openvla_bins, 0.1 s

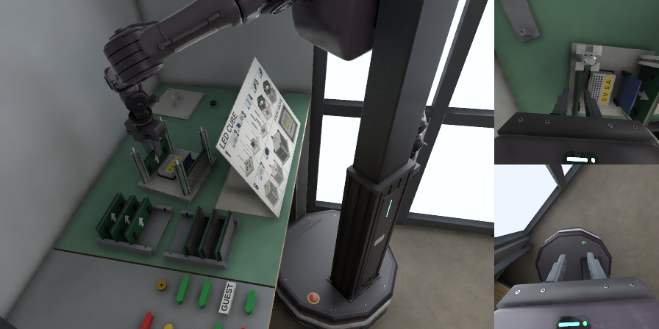R 568 67 1447, 9 69 72, 59 54 -59, 40. L -299 -44 1219, 8 69 72, 92 23 -33, 28. Base. Camera 1724, -8 -69 -72

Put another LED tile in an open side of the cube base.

128 128 128 128 128 128 93 132 126 119 128 128 127 65 128 128 128
